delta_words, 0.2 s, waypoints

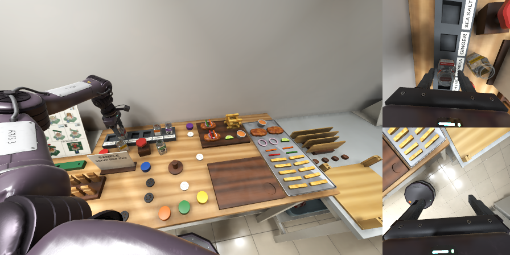R 581 351 32, 0 100 0, 94 0 -34, 110. L -416 535 517, 0 100 0, 15 0 -99, 58. Base. Head 20 44. Camera 621, 0 70 71, 100 0 0

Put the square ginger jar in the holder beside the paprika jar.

R right 0 tipaway 0 L up 47 tipaway 0 B500500500
